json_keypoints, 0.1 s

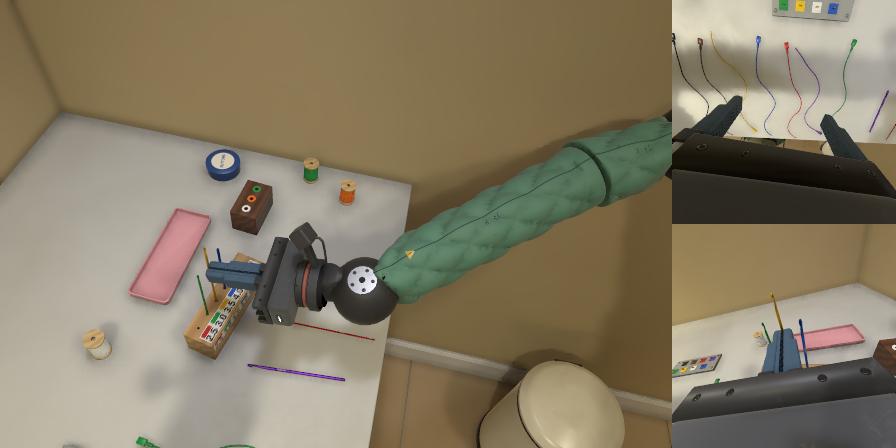R 788 -388 138, 97 18 -17, 18 -98 0, 2. L 680 -41 184, 0 0 -100, 0 -100 0, 110. Camera 539 -90 753, 17 -58 -80, -93 -37 7
{"right": {"points": [671.9, -409.1, 158.4, 786.3, -377.3, 137.6, 790.2, -399.0, 137.6]}, "left": {"points": [680.0, -40.9, 303.8, 679.9, -105.7, 183.7, 679.8, 24.3, 183.9]}}

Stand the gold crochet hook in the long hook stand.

{"right": {"points": [672.2, -409.2, 148.5, 786.7, -378.1, 127.7, 790.3, -398.2, 127.7]}, "left": {"points": [680.2, -40.8, 303.6, 679.9, -105.6, 183.5, 679.8, 24.4, 183.8]}}
